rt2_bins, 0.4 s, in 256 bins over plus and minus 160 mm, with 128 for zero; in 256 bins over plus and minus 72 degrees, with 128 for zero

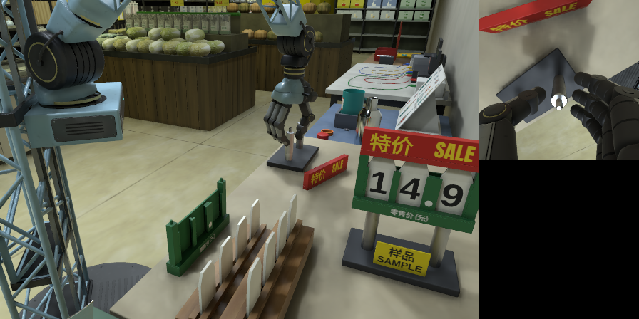R 660 -45 105, 0 -1 -100, -99 -17 0, 42, tips 0 -34 176, 30 32 178, 0 32 178, -30 32 178. Camera 228 -975 466, 25 88 -40, 96 -28 0

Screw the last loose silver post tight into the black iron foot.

0 128 128 128 128 128 128 243 128 137 128 128 128 128 128 114 128 128 128 128
